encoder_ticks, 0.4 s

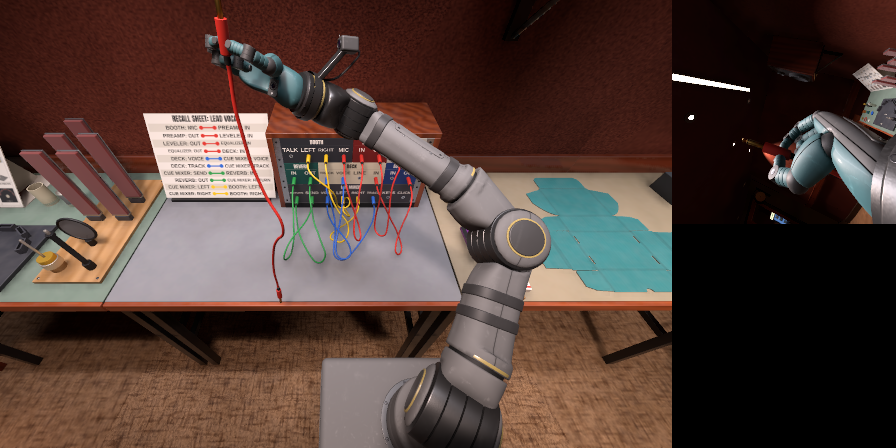R joints 35 64 109 86 47 48 25, 355 287 624, -72 34 60, 43 90 0, 3, tips 14 28 91, 16 47 92, 5 38 53. Torso joints 560. Base. Head 0 49. Camera 18 159 710, 66 0 -75, 0 -100 0
2445,2778,3291,3024,2588,2591,2328,3,14,28,91,16,47,92,5,38,53,560,0,0,2048,2047,2603

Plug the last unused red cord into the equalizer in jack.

2470,2782,3292,3024,2584,2614,2342,0,15,34,88,16,43,90,5,38,53,560,0,0,2048,2047,2603
